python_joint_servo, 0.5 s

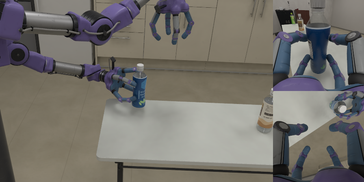R joints 67 -6 51 61 -155 7, 773 -192 396, 5 -2 -100, 47 88 1, 90, tips 0 -55 179, 55 0 179, 0 55 179, -55 0 179. L joints 24 -9 45 114 -75 43, 672 -101 124, 37 -93 1, -66 -25 71, 83, tips 0 51 179, 51 -1 178, 0 -51 178, -51 0 178. Camera -117 -1163 883, 51 69 -51, 82 -58 4
right.servo_j([1.171, -0.112, 0.891, 1.069, -2.699, 0.129])
right.gripper.move(0.090)
right.move_thumb(0.000, -0.055, 0.179)
right.move_index(0.055, 0.000, 0.179)
right.move_middle(0.000, 0.055, 0.179)
right.move_ring(-0.055, 0.000, 0.179)
left.servo_j([0.414, -0.164, 0.782, 1.982, -1.311, 0.743])
left.gripper.move(0.083)
left.move_thumb(0.000, 0.051, 0.179)
left.move_index(0.051, -0.001, 0.178)
left.move_middle(0.000, -0.051, 0.178)
left.move_ring(-0.051, 0.000, 0.178)

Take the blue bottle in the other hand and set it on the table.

right.move_index(0.054, 0.000, 0.179)
right.move_middle(0.000, 0.054, 0.179)
right.move_ring(-0.054, 0.000, 0.179)
left.servo_j([0.457, -0.155, 0.635, 2.041, -1.322, 0.630])
left.gripper.move(0.068)
left.move_thumb(0.000, 0.045, 0.178)
left.move_index(0.044, 0.004, 0.177)
left.move_middle(-0.004, -0.045, 0.177)
left.move_ring(-0.046, -0.003, 0.177)
